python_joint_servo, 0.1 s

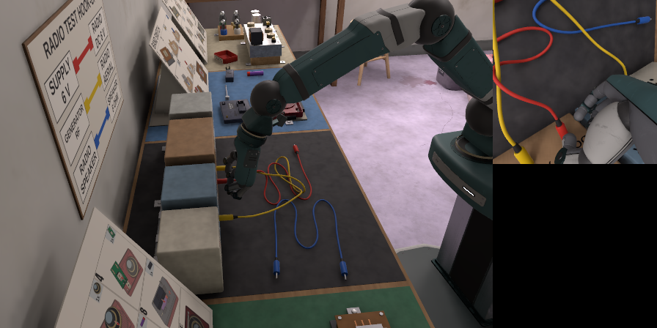R joints -1 37 80 37 -103, 724 -22 60, 48 -58 -66, 8 78 -62, 13, tips 17 27 107, 18 65 108, 7 44 68. Torso joints 472. Base. Camera 833 773 655, -16 -81 -57, -98 22 -3
arm.servo_j([-0.022, 0.650, 1.393, 0.652, -1.805])
arm.gripper.move(0.013)
arm.move_thumb(0.017, 0.027, 0.107)
arm.move_index(0.018, 0.065, 0.108)
arm.move_middle(0.007, 0.044, 0.068)
torso.move(0.472)
base.move(0.000, 0.000, 0.000)

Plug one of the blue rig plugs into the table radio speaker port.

arm.servo_j([-0.060, 0.533, 1.563, 0.490, -1.631])
arm.gripper.move(0.011)
arm.move_thumb(0.017, 0.028, 0.106)
arm.move_index(0.018, 0.064, 0.108)
arm.move_middle(0.006, 0.044, 0.072)
